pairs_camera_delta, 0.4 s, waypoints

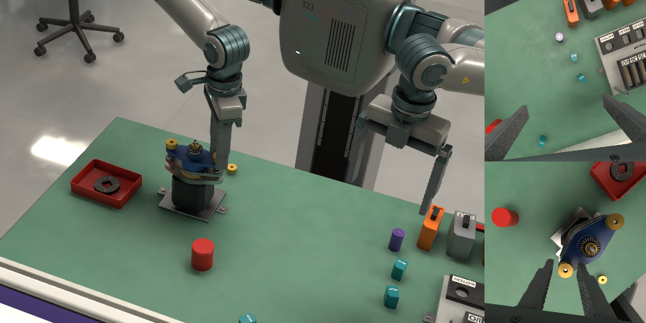R -49 -11 1474, -7 78 62, -26 -62 74, 41. L 258 50 1243, -8 78 62, 83 40 -40, 128. Camera 1051, 8 -78 -62

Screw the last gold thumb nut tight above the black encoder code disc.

R: position x=+0 y=-6 z=-4 rotation rx=+0.0 ry=+0.2 rz=+0.3 grip=+1 | L: position x=+0 y=+0 z=+0 rotation rx=-0.1 ry=+0.1 rz=-0.1
